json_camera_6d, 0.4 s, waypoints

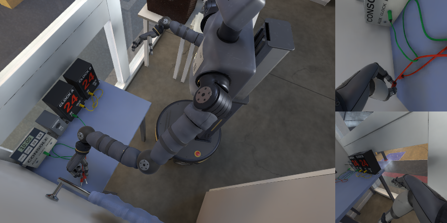R -156 -377 1216, -22 96 18, -98 -22 0, 96, tips 15 -12 123, 21 106 124, 4 106 125, -13 107 122, -28 104 102. L -399 300 925, 27 86 43, 91 -38 18, 1, tips 15 -35 125, 16 -58 126, 6 -44 66, -10 -41 59, -21 -41 53. Base. Camera 1052, 9 -41 -91
{"right": {"position": [-0.156, -0.377, 1.216], "rotation": [-0.044, 0.177, -0.983, -0.975, -0.221, 0.004], "gripper": 0.096, "thumb": [0.015, -0.012, 0.123], "index": [0.021, 0.106, 0.124], "middle": [0.004, 0.106, 0.125], "ring": [-0.013, 0.107, 0.122], "little": [-0.028, 0.104, 0.102]}, "left": {"position": [-0.399, 0.300, 0.925], "rotation": [-0.320, -0.343, 0.883, 0.908, -0.376, 0.183], "gripper": 0.001, "thumb": [0.015, -0.035, 0.125], "index": [0.016, -0.058, 0.126], "middle": [0.006, -0.044, 0.066], "ring": [-0.010, -0.041, 0.059], "little": [-0.021, -0.041, 0.053]}, "base": [0.000, 0.000, 0.000]}

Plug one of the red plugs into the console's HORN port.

{"right": {"position": [-0.156, -0.377, 1.216], "rotation": [-0.044, 0.177, -0.983, -0.975, -0.221, 0.003], "gripper": 0.096, "thumb": [0.015, -0.012, 0.123], "index": [0.021, 0.106, 0.124], "middle": [0.004, 0.106, 0.125], "ring": [-0.013, 0.107, 0.122], "little": [-0.028, 0.104, 0.102]}, "left": {"position": [-0.421, 0.261, 0.905], "rotation": [0.098, -0.376, 0.921, 0.988, -0.071, -0.135], "gripper": 0.001, "thumb": [0.016, -0.043, 0.122], "index": [0.017, -0.051, 0.124], "middle": [0.006, -0.044, 0.066], "ring": [-0.010, -0.041, 0.059], "little": [-0.021, -0.041, 0.053]}, "base": [0.000, 0.000, 0.000]}
